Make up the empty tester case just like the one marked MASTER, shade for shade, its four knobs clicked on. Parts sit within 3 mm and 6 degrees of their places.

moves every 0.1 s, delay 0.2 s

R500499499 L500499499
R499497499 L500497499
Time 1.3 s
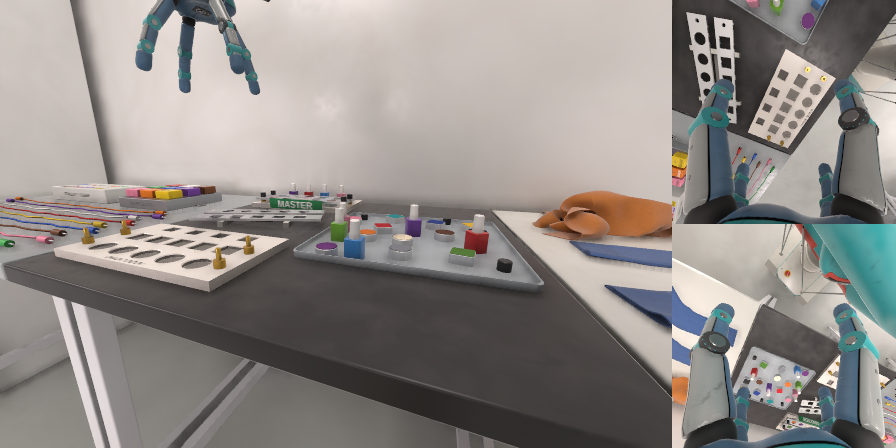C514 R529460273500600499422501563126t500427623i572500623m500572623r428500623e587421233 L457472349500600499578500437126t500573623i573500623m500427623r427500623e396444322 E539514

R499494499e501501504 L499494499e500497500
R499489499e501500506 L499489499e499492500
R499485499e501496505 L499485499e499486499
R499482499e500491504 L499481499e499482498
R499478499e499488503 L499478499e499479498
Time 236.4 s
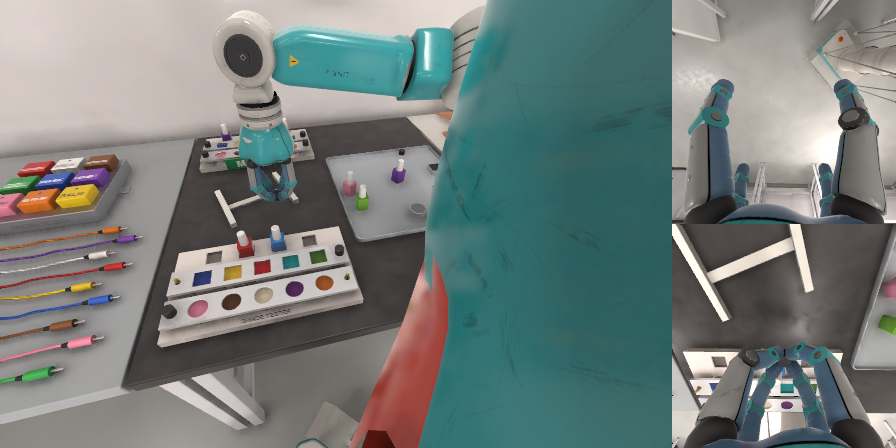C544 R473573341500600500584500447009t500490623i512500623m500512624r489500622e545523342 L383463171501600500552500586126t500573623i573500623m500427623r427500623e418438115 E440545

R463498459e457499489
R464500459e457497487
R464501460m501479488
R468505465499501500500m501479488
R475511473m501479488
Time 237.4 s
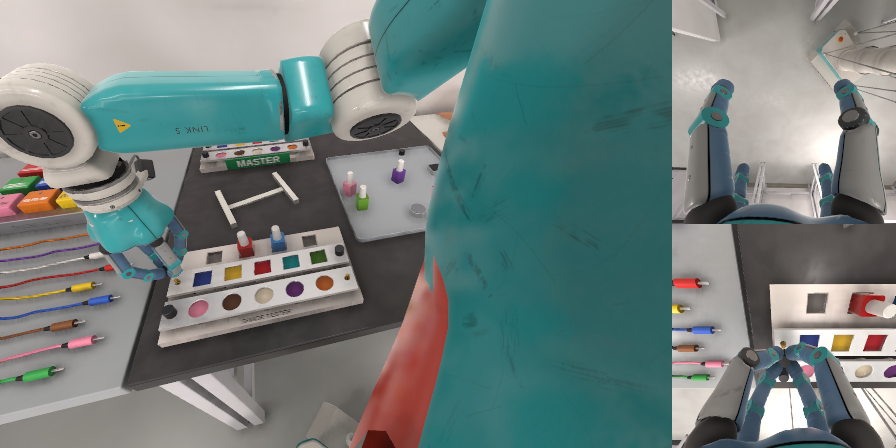C544 R440579307500600500584500446009t500490623i512500623m500512624r489500622e510524328 L383463171501600500552500586126t500573623i573500623m500427623r427500623e419438115 E440545

Rm501479488
Rm501479488
R501499500m501479488
Rm501479488
Rm502479488
Rm502479488
R500500500t500522485i470500477m501468476r527500479
R500502500501500499500t500531474i461500460m501459459r538500463
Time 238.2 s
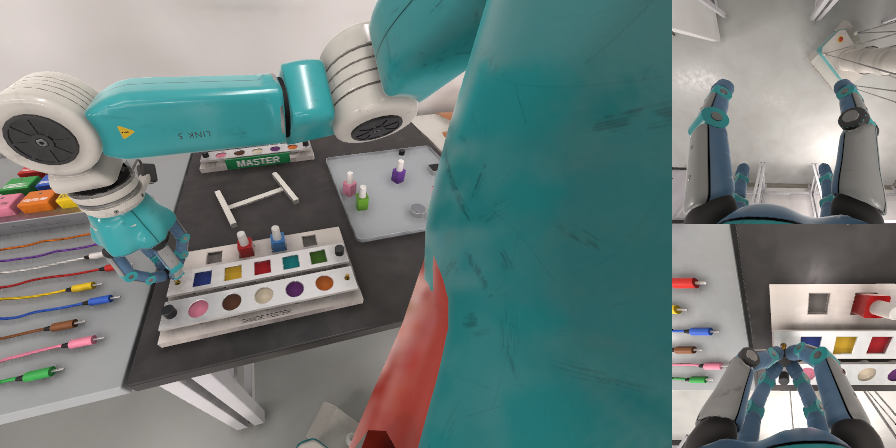C544 R440580307500600500584500446009t500490623i512500623m500512624r489500622e510525328 L383463171501600500552500586126t500573623i573500623m500427623r427500623e419438115 E440545

R500506499t501532472i460500458m501458457r538500461
R501510499t501531473m501458457r538500462
R501510500i461500459m501458457
R500506500m501458457
hold
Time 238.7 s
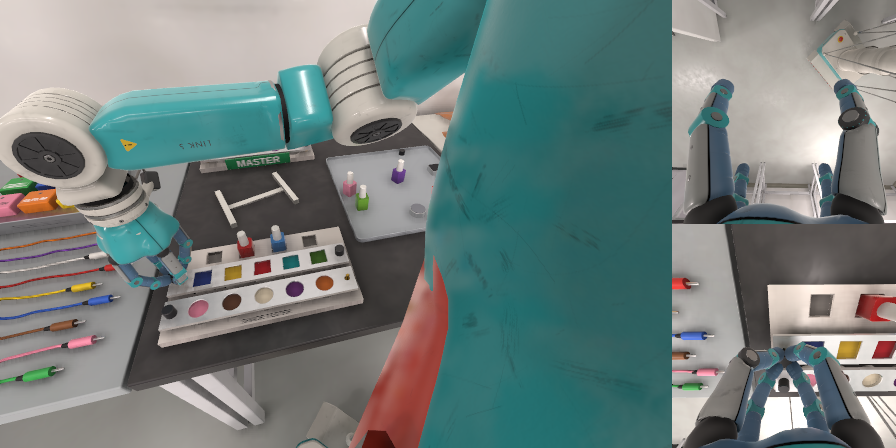C544 R440583307501600501584500446008t500491623i511500622m500512623r490500622e509525327 L383463171501600500552500586126t500573623i573500623m500427623r427500623e419438115 E440545

R501500500
hold
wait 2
R501502500
R501505500
R501507500
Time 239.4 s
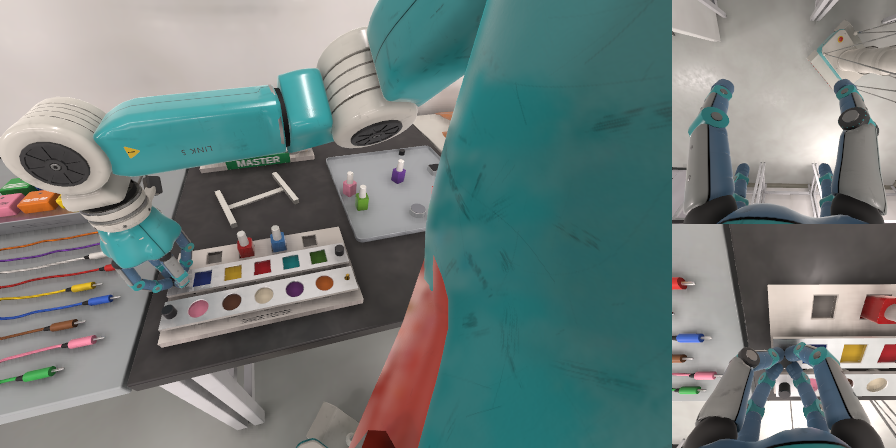C544 R440585307501600500584500446008t500491623i511500622m500512623r490500622e509526326 L383463171501600500552500586126t500573623i573500623m500427623r427500623e419438115 E440545

R501510500
hold
Rt500531473i461500461r538500462
R502504500
R502501500
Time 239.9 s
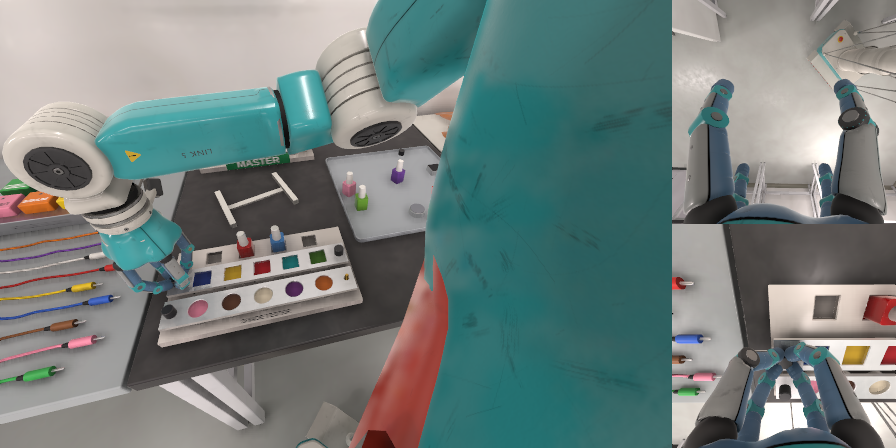C544 R440586307500600501584500446007t500491622i511500622m500512623r490500621e509526326 L383463171501600500552500586126t500573623i573500623m500427623r427500623e418438115 E440545

R502498500
R502495500
hold
hold
hold
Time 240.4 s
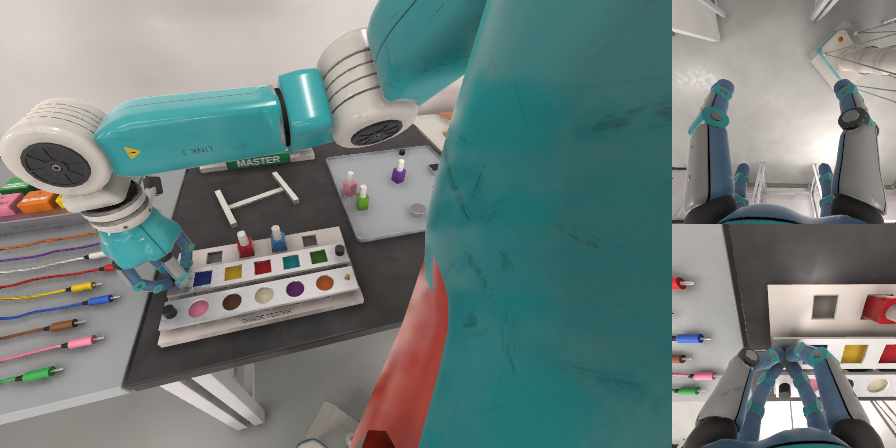C544 R440585307501600500584499446008t500491623i511500622m500512623r489500622e509525326 L383463171501600500552500586126t500573623i573500623m500427623r427500623e419438115 E440545

Rt500518489i476500484m500474483r524500484
Rt500501500i499500500m500499500r501500500
R501496500t500499500i501500500m500501500r499500500
Rt500498499i502500499m500502499r498500499
Rt500497499i503500499m500503499r498500499
Rt500494499i506500499m500505499r495500499
Rt500494500i505500501r494500500
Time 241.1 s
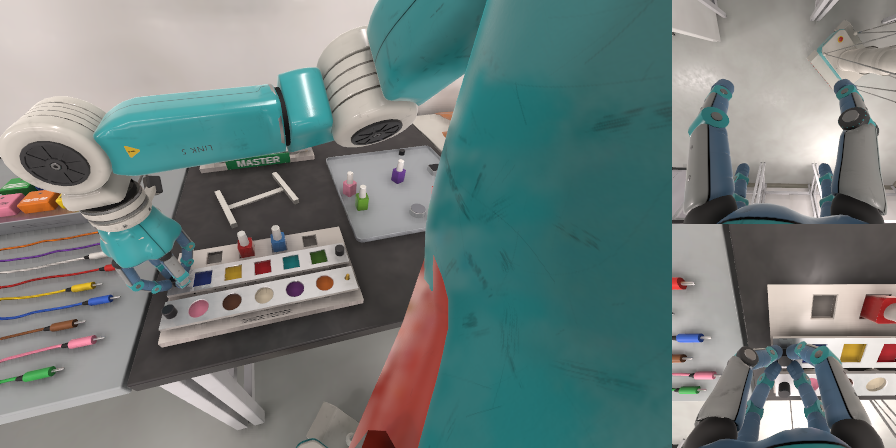C544 R440585307501600501584499446013t500488624i513500623m500514624r486500623e509525327 L383463171501600500552500586126t500573623i573500623m500427623r427500623e419438115 E440545

Rm500503500r496500501
hold
Rr500500501
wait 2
R501498499
hold
R501497500
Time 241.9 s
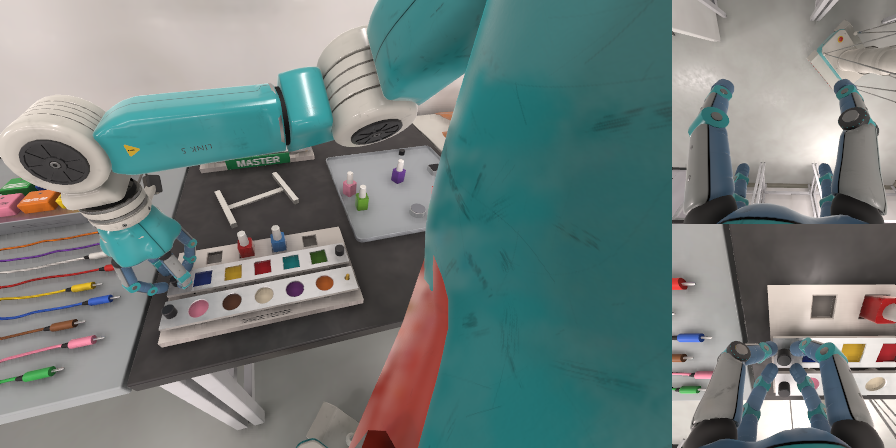C544 R440584307501600501584500446024t500481623i518500623m500519623r481500623e509525327 L383463171501600500552500586126t500573623i573500623m500427623r427500623e418438115 E440545

R500494500
R501489501
R503484502
R509482508
R517483516
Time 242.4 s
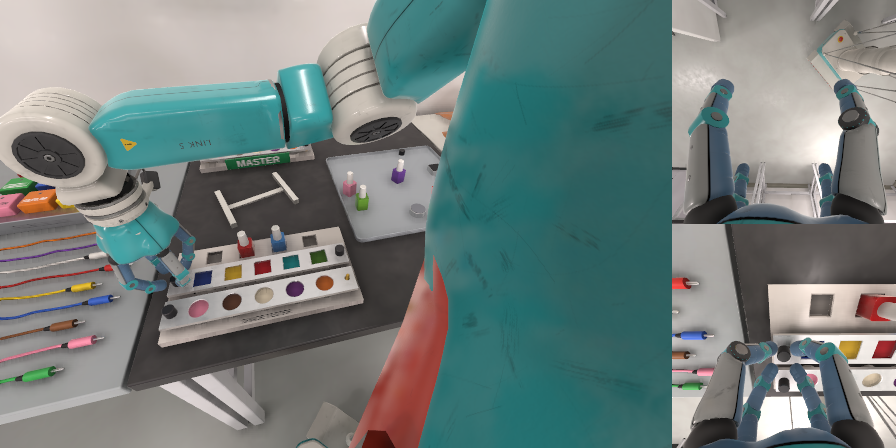C544 R440582307501600501584499446024t500481623i518500623m500519623r481500623e509525328 L383463171501600500552500586126t500573623i573500623m500427623r427500623e419438115 E440545

R526486524e526500518
R532490531
R536494534
R537496535
R537497536
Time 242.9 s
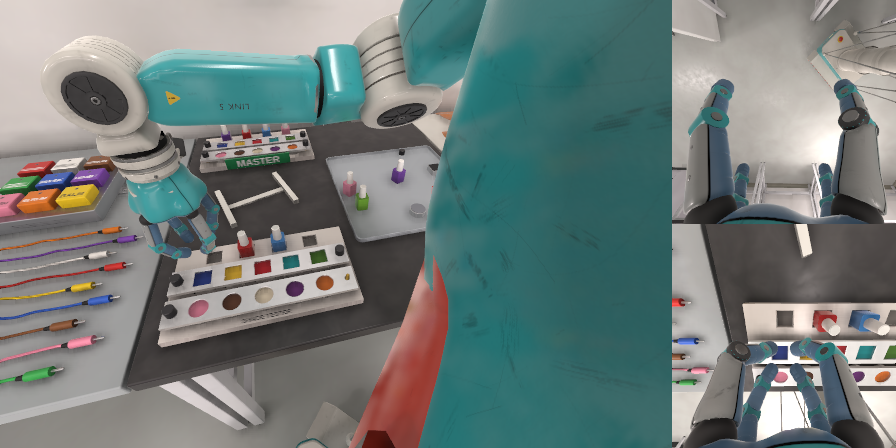C544 R451574317501600500584500446024t500481623i518500623m500519623r481500623e521524336 L383463171501600500552500586126t500573623i573500623m500427623r427500623e419438115 E440545

R537498536
R537499536500499500500
R536500535
R536500535e538487509
R537500536e537486507
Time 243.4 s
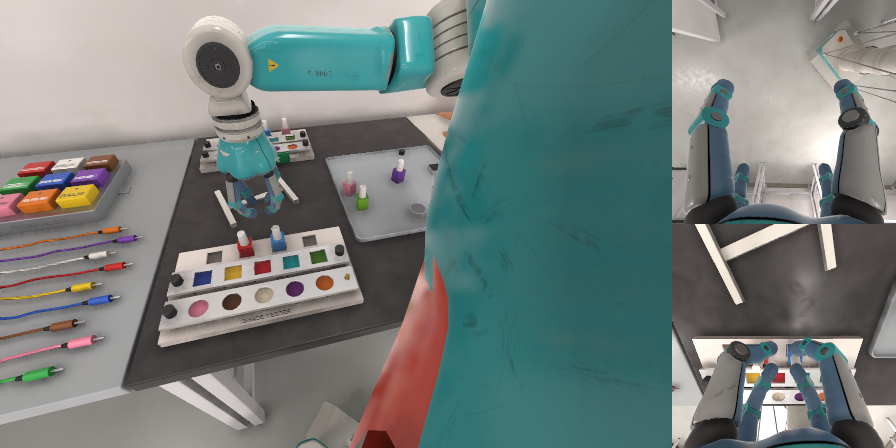C544 R472574337501600500584500446024t500481623i518500623m500519623r481500623e543518347 L383463171501600500552500586126t500573623i573500623m500427623r427500623e418438115 E440545

R537500536
R537500536
R536501535
R536501535
R536501536
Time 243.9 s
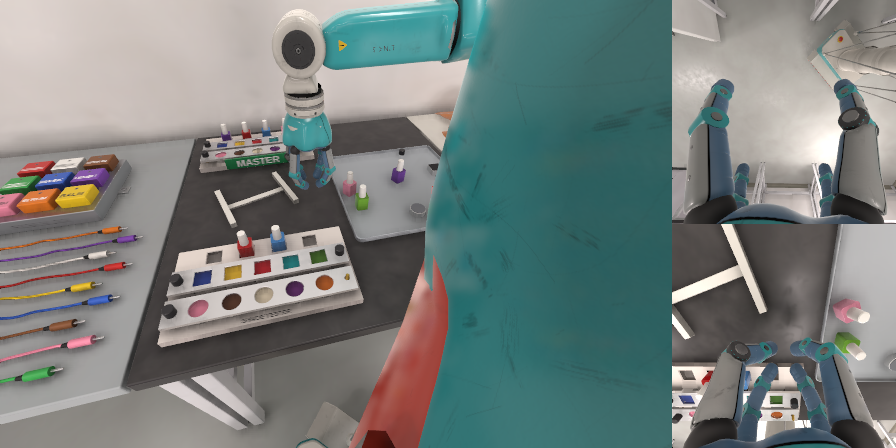C544 R492574356501600500584499446024t500481623i518500623m500519623r481500623e563509350 L383463171501600500552500586126t500573623i573500623m500427623r427500623e418438115 E440545

R536501536
R536501536
R536502535
R536502535500500501500
R536502536
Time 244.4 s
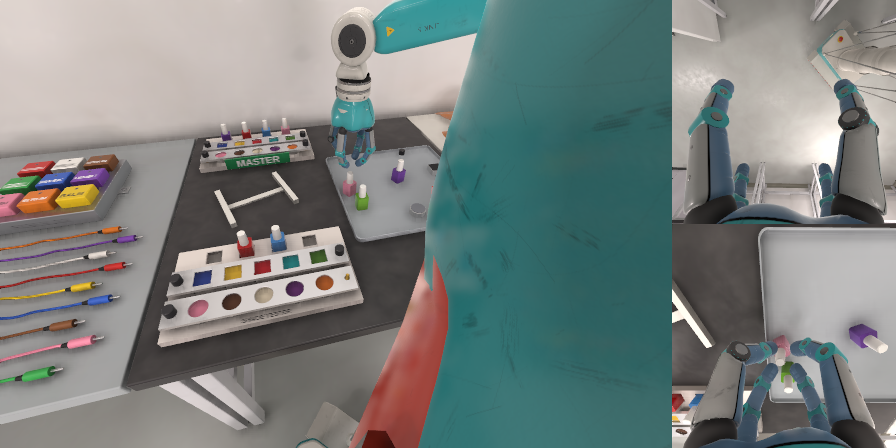C544 R511575374501600500584499446024t500481623i518500623m500519623r481500623e576499351 L383463171501600500552500586126t500573623i573500623m500427623r427500623e418438115 E440545

R536502536e507497498
R536503537
R536505535
R536504536
R532506532
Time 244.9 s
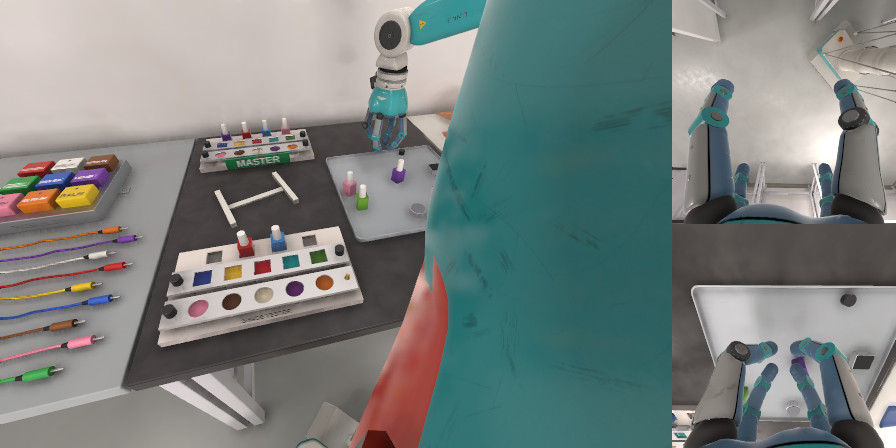C544 R533578395500600500584500446024t500481623i518500623m500519623r481500623e581495350 L383463171501600500552500586126t500573623i573500623m500427623r427500623e418438115 E440545

R526508526
R517509517
R508508508
R503506503
hold
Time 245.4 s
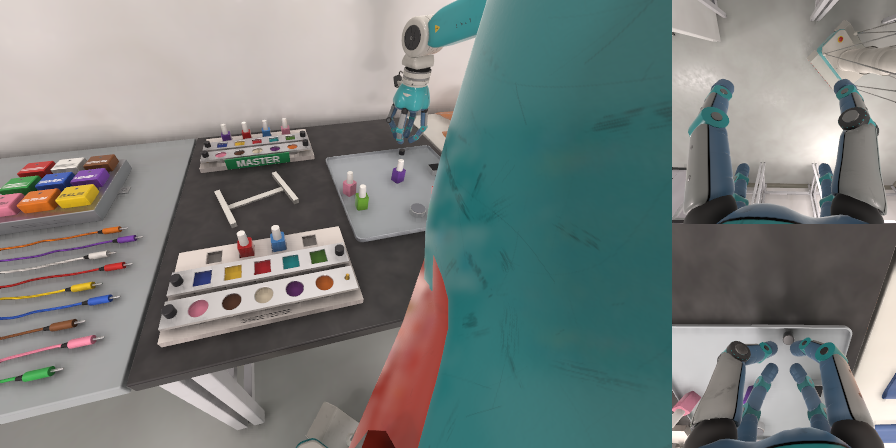C544 R549582410500600500584500446024t500481623i518500623m500519623r481500623e577498351 L383463171501600500552500586126t500573623i573500623m500427623r427500623e418438115 E440545

hold
hold
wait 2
R501502500t500505500i495500500m500496500r505500500
R501506500
R501511500t500505500i495500500m500495500r505500500
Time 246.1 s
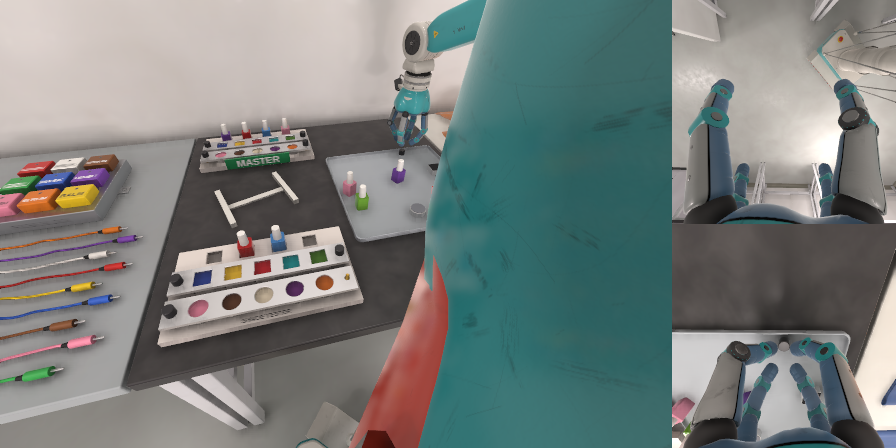C544 R549584411500600500584500446024t500481623i518500623m500519623r481500623e575499351 L383463171501600500552500586126t500573623i573500623m500427623r427500623e418438115 E440545

R501514500t500505500i494500500m500495500r506500500
R500511500t500505500i495500500m500495500r506500500
R500506500t500505500i494500500m500495500r506500500
Rt500500499i494500500m500495500r501500500
Rt500499500i499500499m500495500
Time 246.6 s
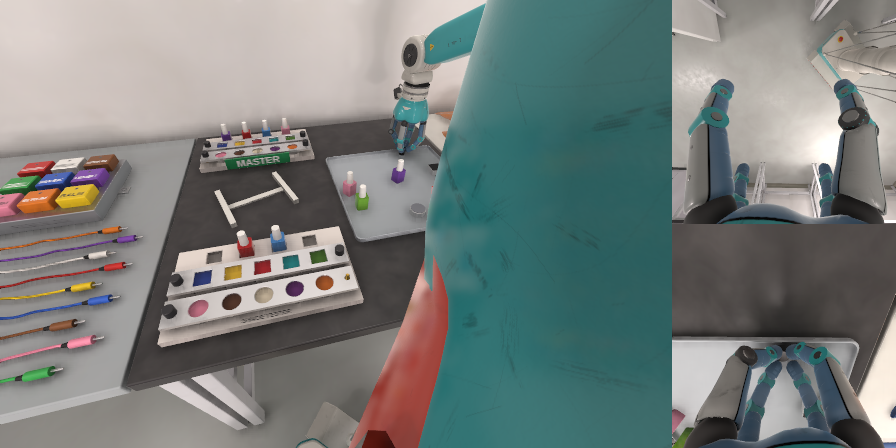C544 R550590411500600500584499446010t500489623i511500624m500513623r488500624e572503351 L383463171501600500552500586126t500573623i573500623m500427623r427500623e418438115 E440545

Rt500504498i494500496m500495497r507500496
Rr508500496
R501501498
R501501496
R502502493i495500498
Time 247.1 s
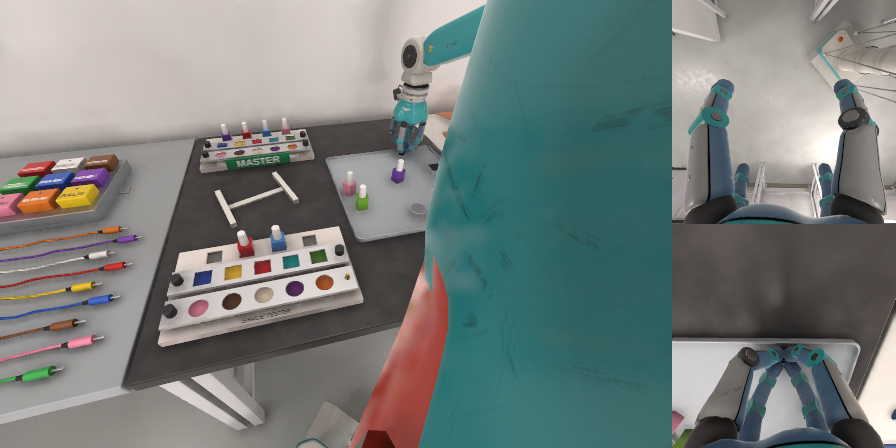C544 R550590411500600500585500447005t500491623i509500623m500509623r490500623e572503351 L383463171501600500552500586126t500573623i573500623m500427623r427500623e418438115 E440545

R503502491
R503502491
R502502493
R502502495
R501502496
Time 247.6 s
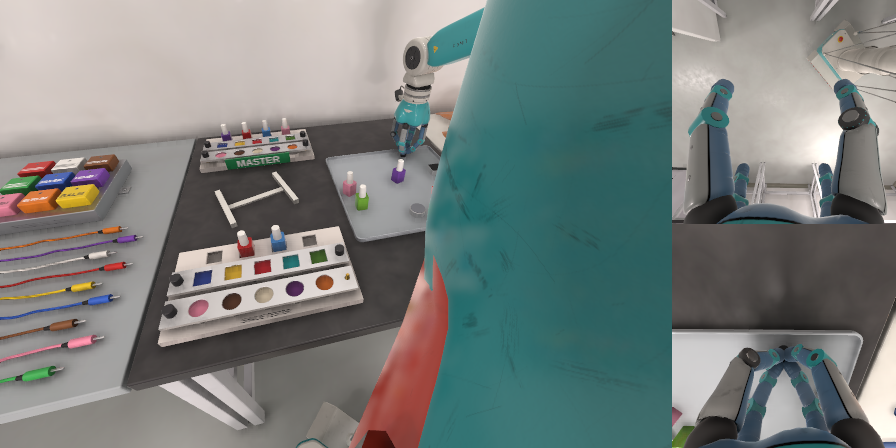C544 R550589408500600500584500446003t500492622i509500623m500509622r491500623e576502350 L383463171501600500552500586126t500573623i573500623m500427623r427500623e418438115 E440545

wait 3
Rt500501500i496500498m500498499r504500498
Rt500496500i502500499m500503500r498500499
Rt500490501i509500500m500509501r492500500
Rt500488501i511500500m500511501r490500500
Rt500489501i511500501r490500501
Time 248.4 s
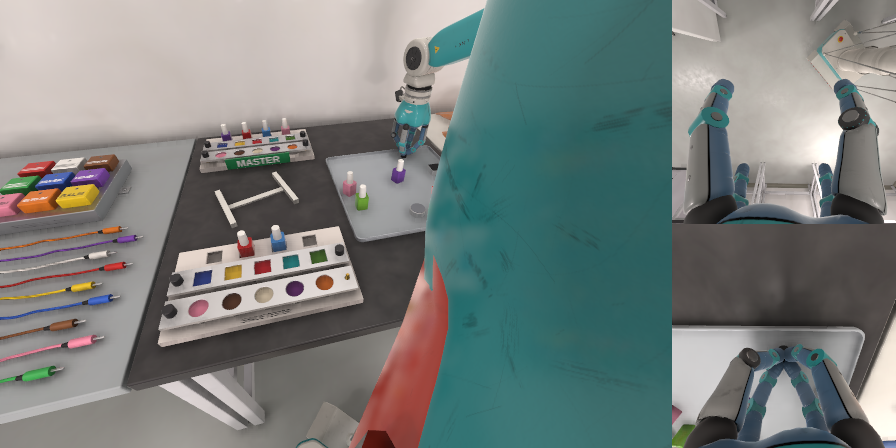C544 R550589408500600500584500446004t500492622i509500623m500509622r491500623e577501350 L383463171501600500552500586126t500573623i573500623m500427623r427500623e418438115 E440545

Rr494500501
R501498500t500499500i502500500
Rr499500500
hold
hold
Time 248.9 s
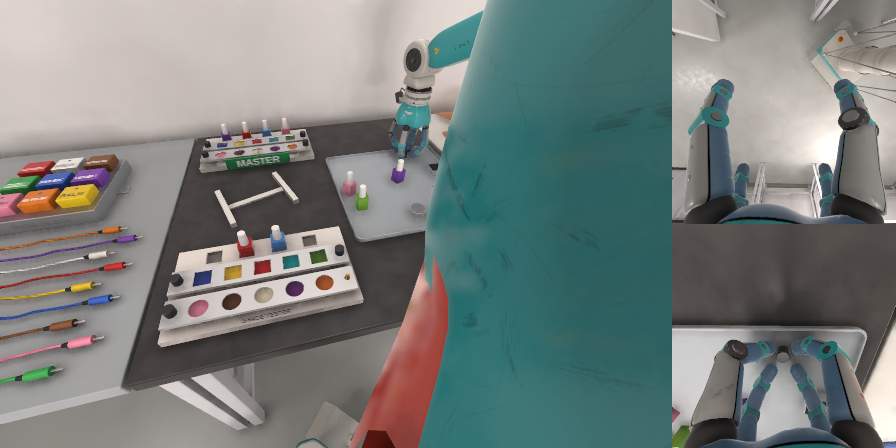C544 R551590407500600500584500446027t500479623i520500623m500520623r480500623e577502349 L383463171501600500552500586126t500573623i573500623m500427623r427500623e418438115 E440545

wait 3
R500500501
R500501501
R500502500
hold
R500500500
hold
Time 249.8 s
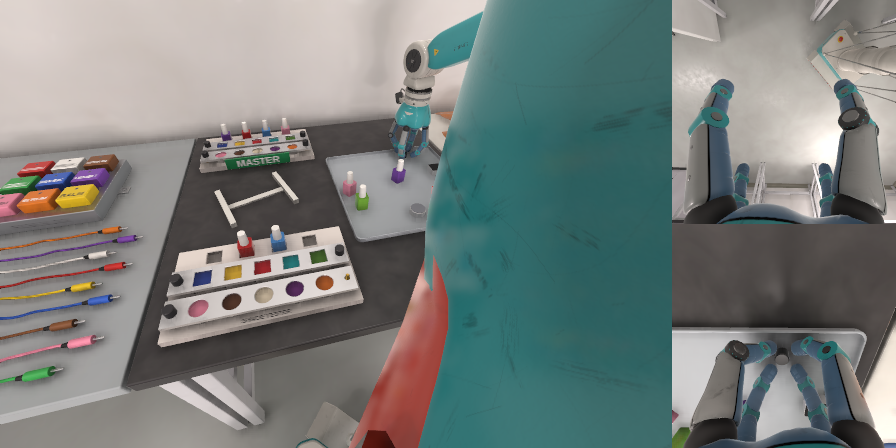C544 R551591408501600500584499446026t500480623i520500623m500520623r480500623e576502349 L383463171501600500552500586126t500573623i573500623m500427623r427500623e418438115 E440545

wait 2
Rt500505500i496500500m500495500r505500500
hold
Rt500505500m500495500
Rt500505500i496500500m500495500r505500500
Rt500505500i496500500m500495500r505500500
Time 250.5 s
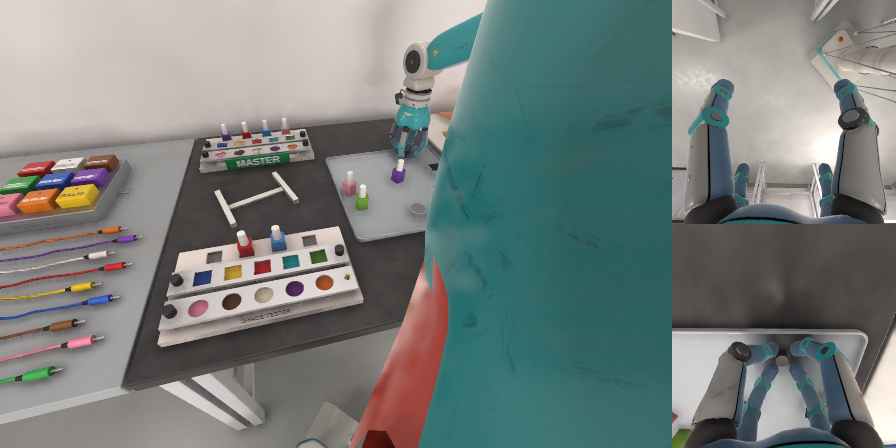C544 R551591408500600500584500446020t500484623i518500623m500517623r483500623e575503349 L383463171501600500552500586126t500573623i573500623m500427623r427500623e418438115 E440545

Rt500505500i496500500m500495500r505500500
Rt500499500i496500501m500499500
Rt500499499i496500500r500500499
Rt500503499i499500499m500496498r503500499
Rt500509497i492500495m500488495r511500495
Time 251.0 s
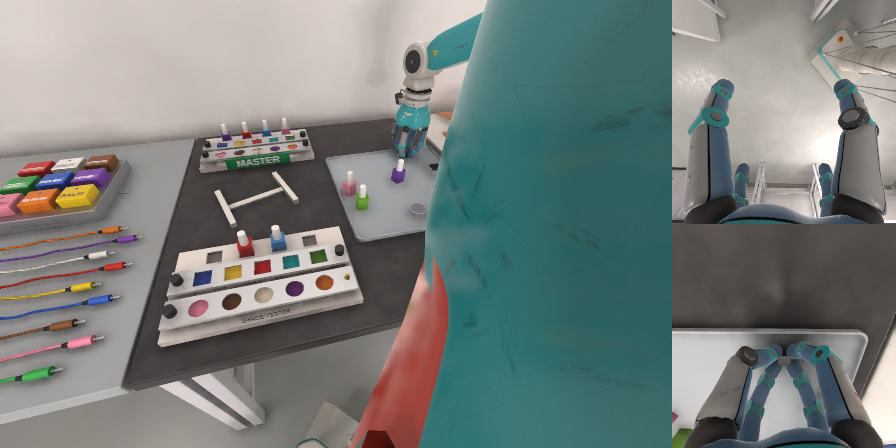C544 R551591408500600500584500446012t500488624i513500623m500513624r487500624e576503349 L383463171501600500552500586126t500573623i573500623m500427623r427500623e418438115 E440545

Rt500512495i486500492m500483491r517500492
Rt500511494m500483491r516500491
R500497499r515500492
R500494499i487500493
R500489500
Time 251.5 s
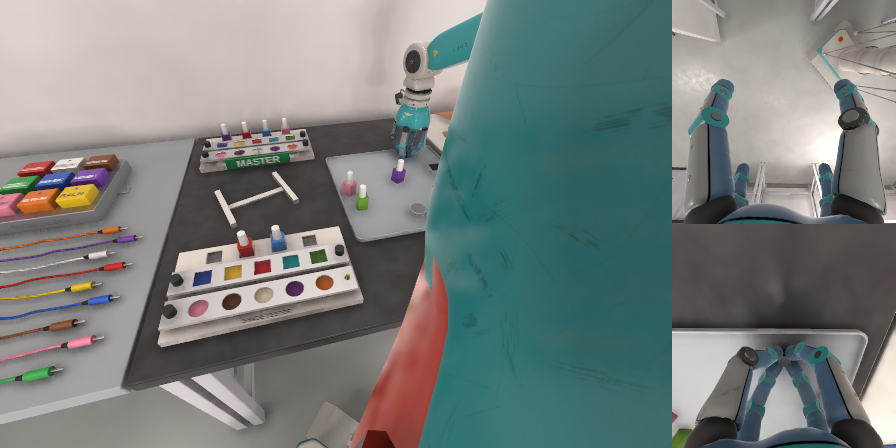C544 R551591408500600500584500446010t500489623i512500623m500512624r488500623e576503349 L383463171501600500552500586126t500573623i573500623m500427623r427500623e418438115 E440545

R500483499
R499476495
R496471488e520480498
R491471477e523478496
R485477463
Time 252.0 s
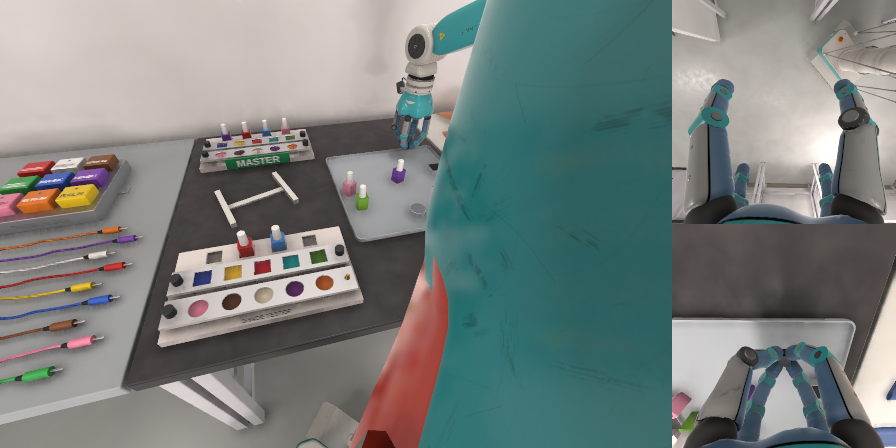C544 R550583406500600500584500446010t500489623i512500623m500512624r488500623e580497350 L383463171501600500552500586126t500573623i573500623m500427623r427500623e418438115 E440545

R481485453t500512493i486500492m501482489r517500490
R479492449t500513493i484501491m501480488r518501489
R479497449t500514491i482501489m501478486r520501487
R479499448t500512493i485501492m501481489r517501490
R480500449t500510494i488501494m501484491r514501492
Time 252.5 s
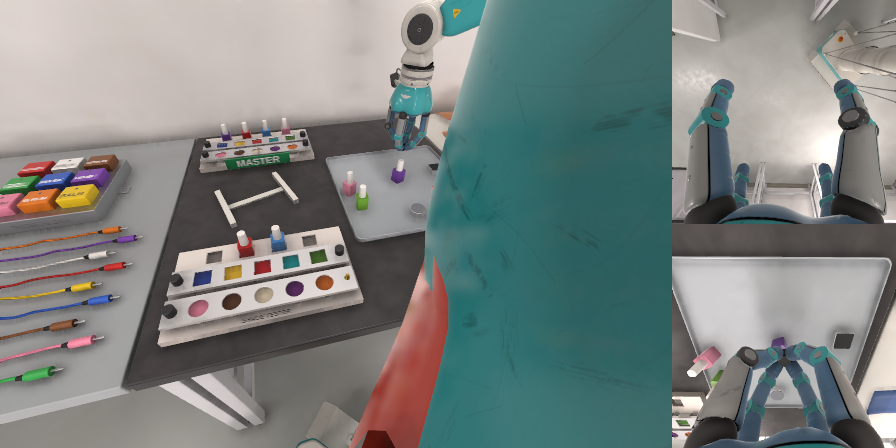C544 R540574384500600501584500446009t500489623i512500623m500512624r489500623e591486347 L383463171501600500552500586126t500573623i573500623m500427623r427500623e418438115 E440545

R480501450i488501494m501484491r514501492e501512496
R479502450m501484491r514501492e499520495
R479503450i488501493m501484491r514501492
R479503450
R479503450i488501494m501484491r514501492
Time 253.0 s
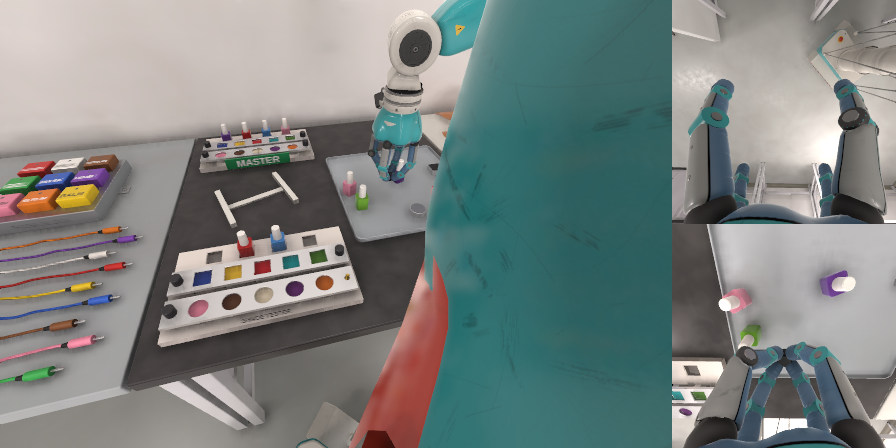C544 R528575357500600500584500446010t500489623i512500623m500512624r489500623e592489345 L383463171501600500552500586126t500573623i573500623m500427623r427500623e418438115 E440545

R480503450t500511494i488501494m501484491r514501492
R480503451i488501494m501484491r514501492
R479504450i488501494m502484491r514501492
R479504450i488501494m502484491r514501492
R481504454i488501494m502484491r514501492
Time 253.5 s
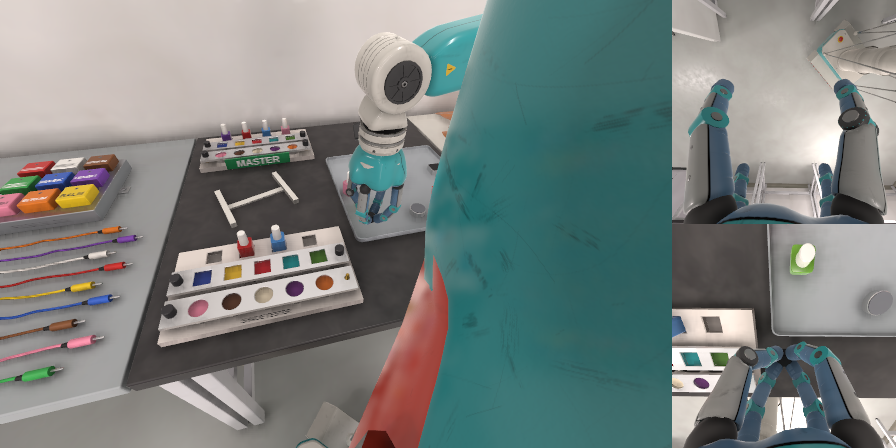C544 R515577329500600500584500446010t500489623i512500623m500512624r489500623e586505342 L383463171501600500552500586126t500573623i573500623m500427623r427500623e418438115 E440545

R484503463i488501494m502484491r514501492
R489502473i488501494m502484491r514501492
R494501483i488501494m502484491r514501492
R497500492i488501494m502484491r514501492
R499499497i488501494m502484491r514501492
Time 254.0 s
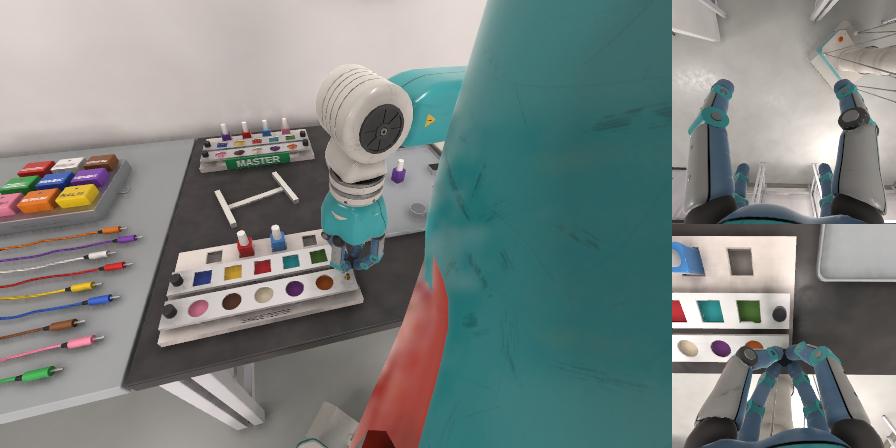C544 R506579309500600500584500446010t500489623i512500623m500512624r489500623e575523335 L383463171501600500552500586126t500573623i573500623m500427623r427500623e418438115 E440545

Ri488501494m502484491r514501492
Ri488501494m502483491r514501492
Ri488501494m502483491r514501492
Rt501511494i488501494m502483491r514501492
Rt501511494i488501494m502483490r514501492
Rt501511494i488501494m502483490r514501492
Rt501511494i488501494m502483490r514501492
R500500500500500499500t501517490i481502489m503476484r522502486
R501503500t501524483i471501479m502466473r532501475
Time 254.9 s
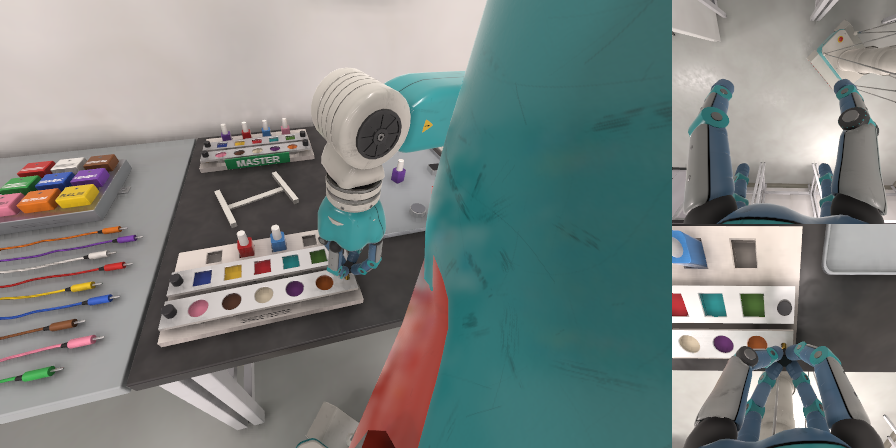C544 R505579308500600500584500446009t500489623i512500623m500512624r489500623e573524334 L383463171501600500552500586126t500573623i573500623m500427623r427500623e418438115 E440545

R501507499501500499500t501525482i470501478m502466472r533501474
R500510499t501524482i470501478m502466472r532501474
R500510500t501524482i471501478m502466472r532501474
R500506500t501524482i471502478m502466471r532501474
R501502500t501524483i471502478m502466472r532501474
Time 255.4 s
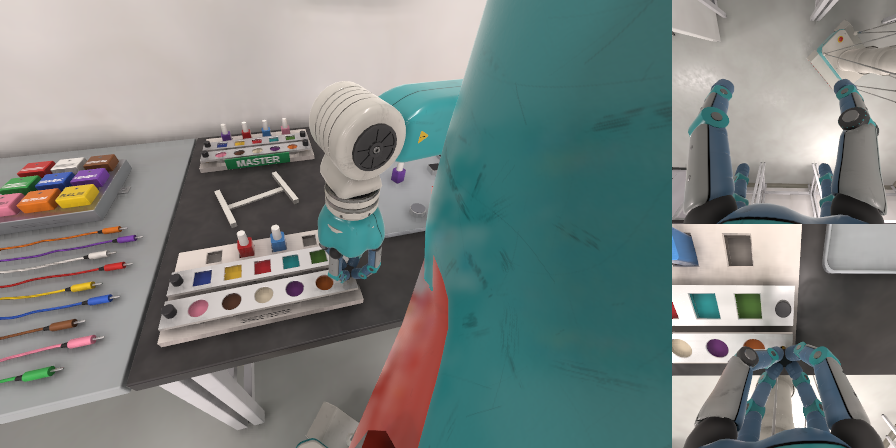C544 R506582308501600501584499446008t500490623i511500622m500512623r489500623e573525333 L383463171501600500552500586126t500573623i573500623m500427623r427500623e418438115 E440545

Rt501524482i471502478m503466471r532502474
Rt501524482i471502478m503466471r532502474
Rt501524482i471502478m503466471r532502474
Rt501524482i471502478m503466471r532502474
R501501500t501524482i471502478m503466471r532502474
R501504500t501527479i467502473m502463466r535502469
R501507500t501529476i464502468m502460461r538501464
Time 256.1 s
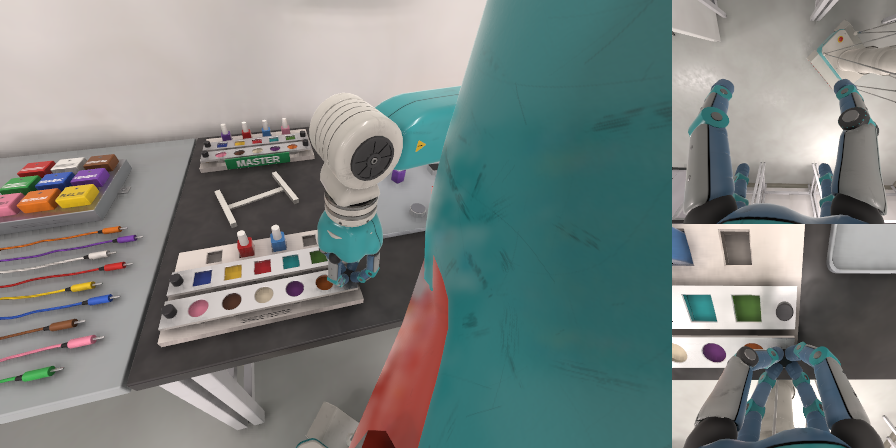C544 R505584308501600501584500446008t500490622i511500622m500511623r489500623e573526333 L383463171501600500552500586126t500573623i573500623m500427623r427500623e418438115 E440545

R501509500t501531472i462501463m502458456r540501459
R501509500t501531473i462501464m502458456r539501460
Rt500530475i461500461m500459458r539500460
R501506500
R502502500
R502499500
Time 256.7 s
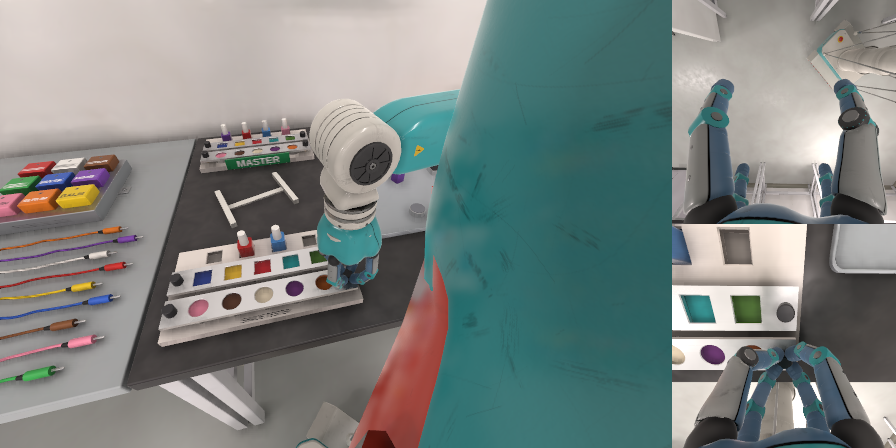C544 R505585308501600501585500447007t500491622i511500622m500511623r490500622e573526333 L383463171501600500552500586126t500573623i573500623m500427623r427500623e418438115 E440545

R501496500
R501495500
hold
hold
hold
Rt500517489i476500484m500474483r525500483
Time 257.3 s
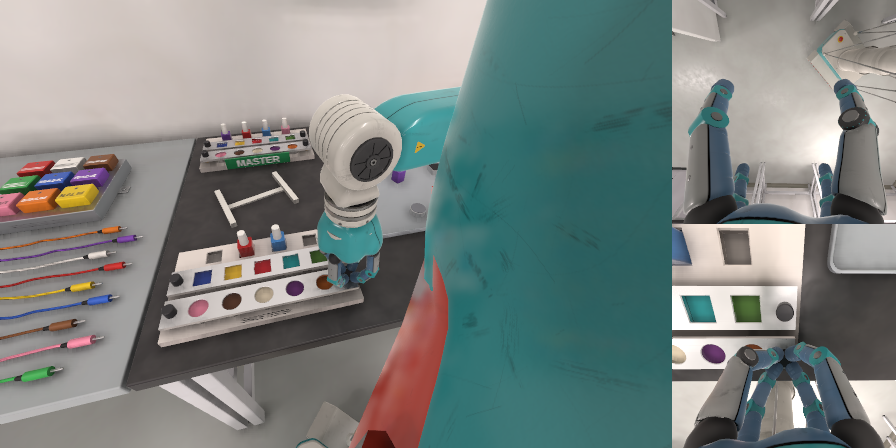C544 R505584308501600501584499446008t500490622i511500622m500511623r490500622e573526332 L383463171501600500552500586126t500573623i573500623m500427623r427500623e418438115 E440545

Rt500499500i499500500m500499500r501500500
Rt500499500i501500500m500501500r499500500
R501496500t500498499i502500499m500502499r498500499
Rt500498499i503500499m500503499r498500499
Rt500495499i505500499m500506499r495500499
Rt500495500i504500501m500505500r495500500
Rt500496501i503500501
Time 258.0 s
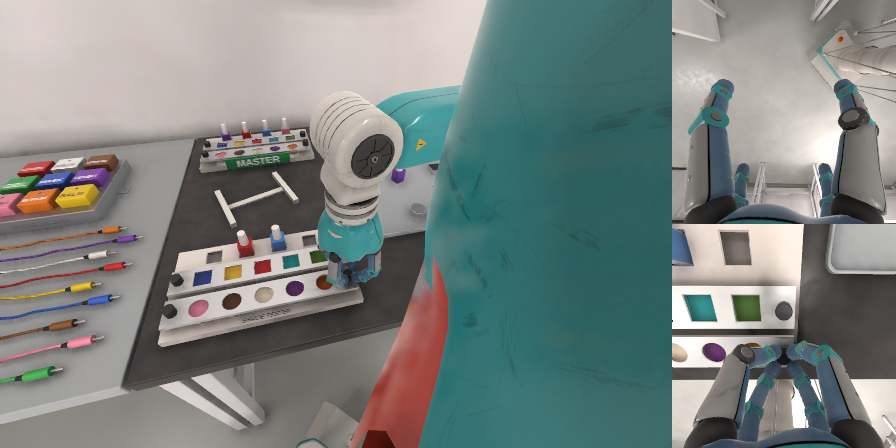C544 R506584308501600501584499447014t500486622i514500622m500514623r486500623e573525333 L383463171501600500552500586126t500573623i573500623m500427623r427500623e418438115 E440545

Ri502500501
hold
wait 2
R500497499
R500493499
R500489501
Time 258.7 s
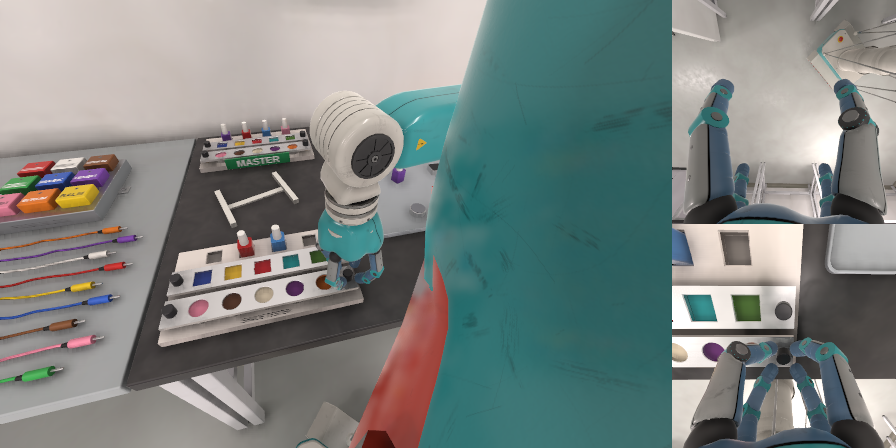C544 R506584308501600501584499446024t500481623i518500623m500519623r481500623e573525333 L383463171501600500552500586126t500573623i573500623m500427623r427500623e418438115 E440545

R501486504
R501486512
R502489525
R502491537
R503492545
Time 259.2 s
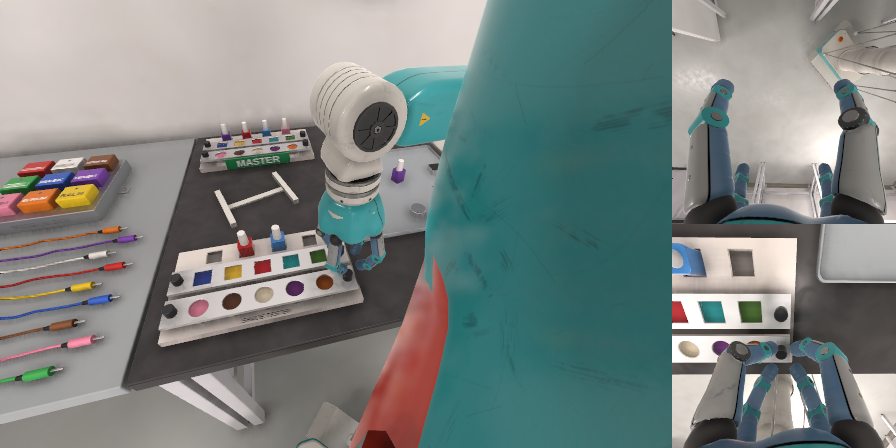C544 R506578312501600501584500446024t500481623i518500623m500519623r481500623e573523335 L383463171501600500552500586126t500573623i573500623m500427623r427500623e418438115 E440545

R503493550
R503493552499500501500
R503493552
R504494551
R503495551
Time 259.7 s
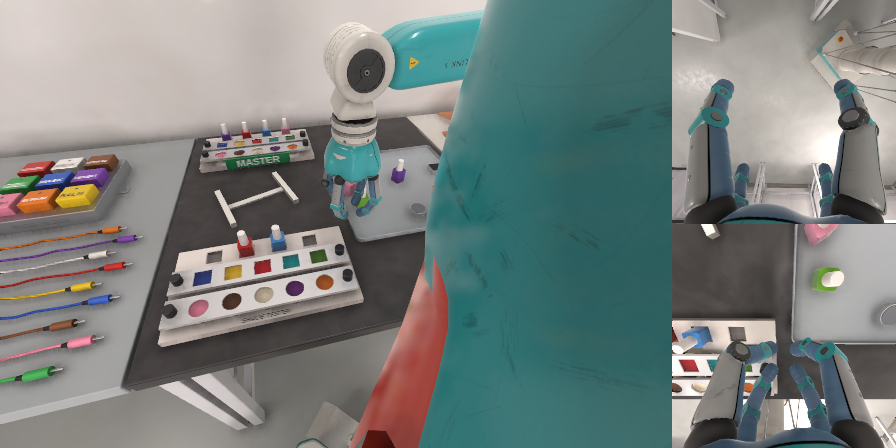C544 R508575338501600500584499446024t500481623i518500623m500519623r481500623e578510344 L383463171501600500552500586126t500573623i573500623m500427623r427500623e418438115 E440545

R503496552
R503500546
R502504537
R501507524
R500508510
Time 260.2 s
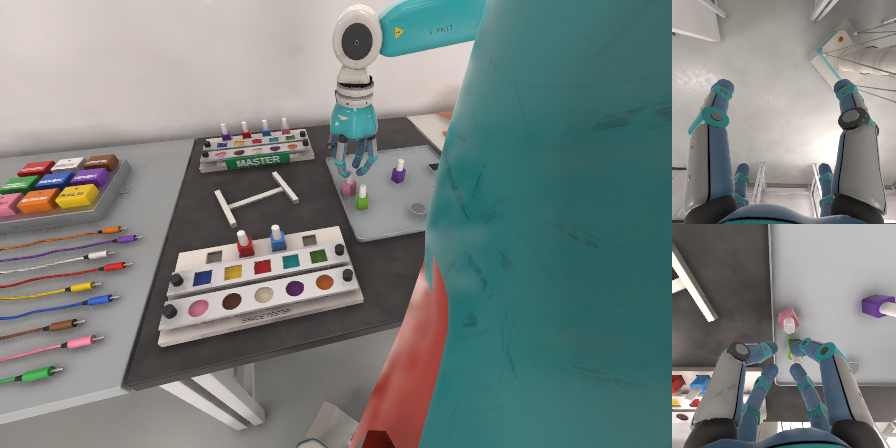C544 R510574364501600500584499446024t500481623i518500623m500519623r481500623e578501349 L383463171501600500552500586126t500573623i573500623m500427623r427500623e418438115 E440545

R501506502
R501502500
R501500500
hold
hold
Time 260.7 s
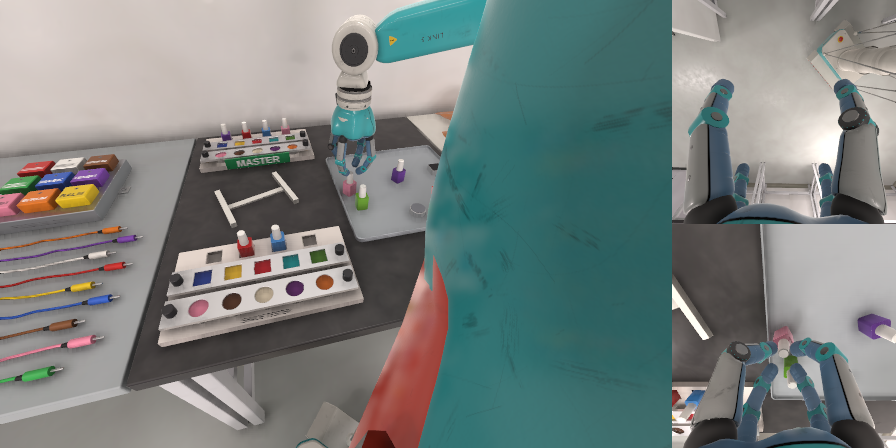C544 R510577369501600500584499446024t500481623i518500623m500519623r481500623e576502349 L383463171501600500552500586126t500573623i573500623m500427623r427500623e418438115 E440545

hold
R500502500500499501500t500499500i501500500m500501500r499500500
R500505500500498501500
R501510500i501500500
R501513500
R500510500
R500505500
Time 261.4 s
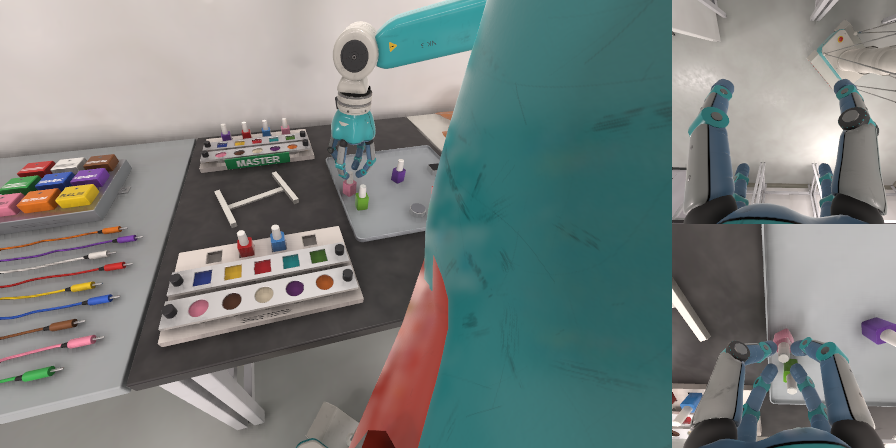C544 R511580369500600500585500448026t500480623i519500623m500519623r481500623e576503349 L383463171501600500552500586126t500573623i573500623m500427623r427500623e418438115 E440545

hold
hold
hold
Rt500505500i495500500m500495500r504500500
hold
Rt500505500i495500500r504500500
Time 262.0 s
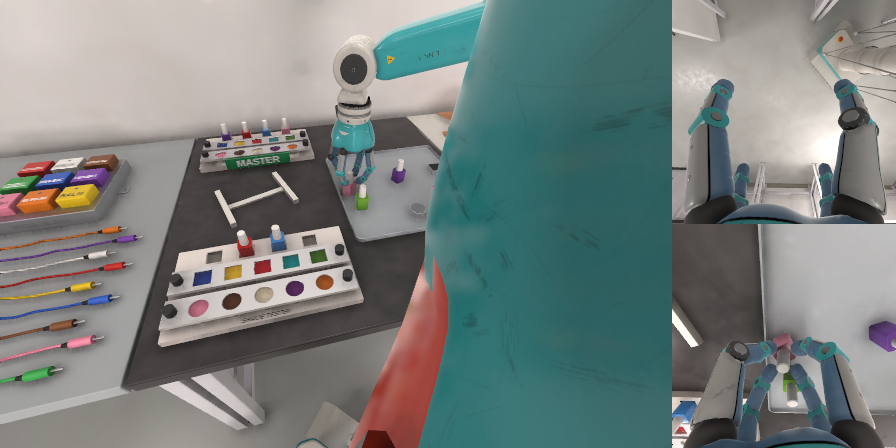C544 R511583369500600500585500448026t500480623i519500623m500519623r481500623e575505348 L383463171501600500552500586126t500573623i573500623m500427623r427500623e418438115 E440545

Rt500505500i495500500m500495500r505500500
Rt500505500i495500500m500495500r505500500
Rt500505500i495500500m500495500r505500500
Rt500501500i495500500m500499500r505500500
Rt500503498i496500498m500495498r504500498
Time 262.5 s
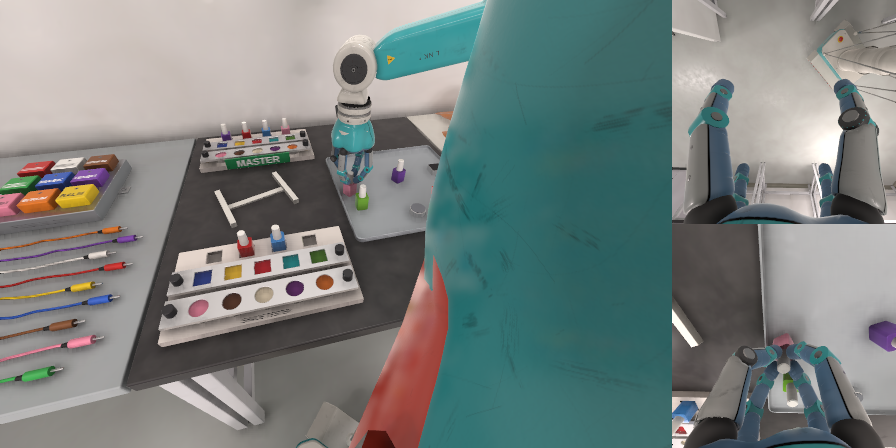C544 R511583369500600500585500448011t500488624i512500624m500513624r487500624e575505348 L383463171501600500552500586126t500573623i573500623m500427623r427500623e418438115 E440545

Rt500507496i491500495m500490495r509500495
Rt500511494i486500491m500484491r514500491
R500498500t500511494i485500491m500484491r515500491
R500495499
R500490499
R500486498
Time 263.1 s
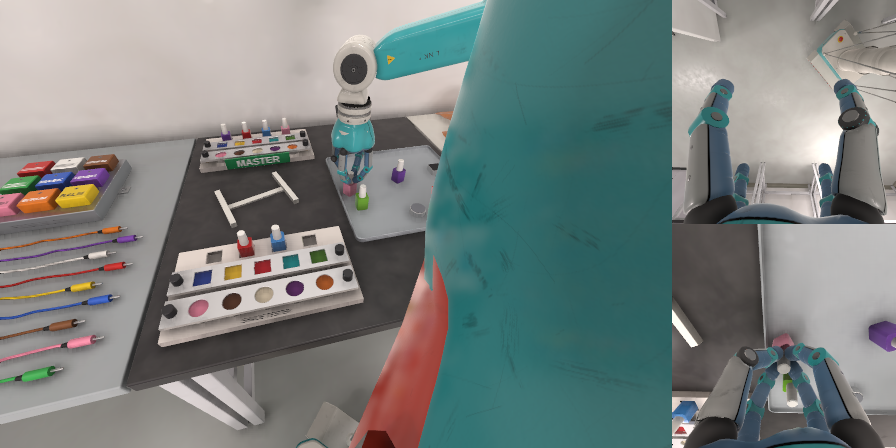C544 R511583369500600500585500448009t500489623i510500623m500512623r488500623e575505348 L383463171501600500552500586126t500573623i573500623m500427623r427500623e418438115 E440545

R496484492500503500500e502498500
R492485483500506500500e499504498
R487489473500509500500
R483493466500513500500
R481497462500515500500
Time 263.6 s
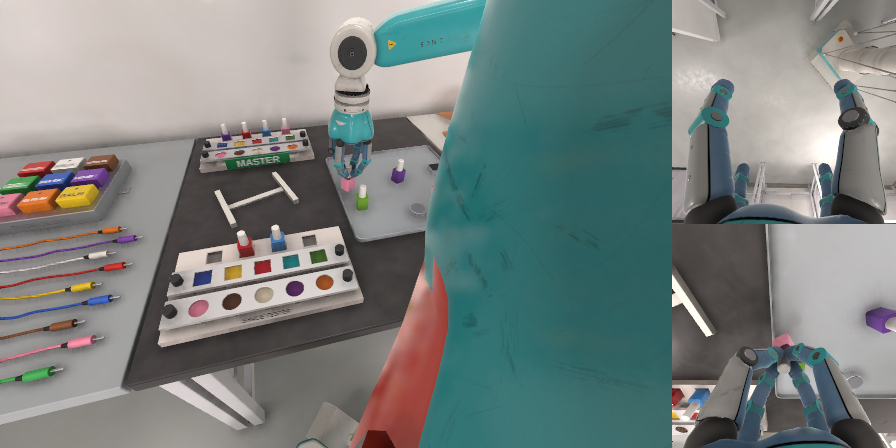C544 R509577365500600500583500444009t500489623i510500623m500512623r488500623e576504348 L383463171501600500552500586126t500573623i573500623m500427623r427500623e418438115 E440545

R480500461500515500500
R480501461500514500500
R480502461499515500500
R481501464499514500500
R485501470500511500500
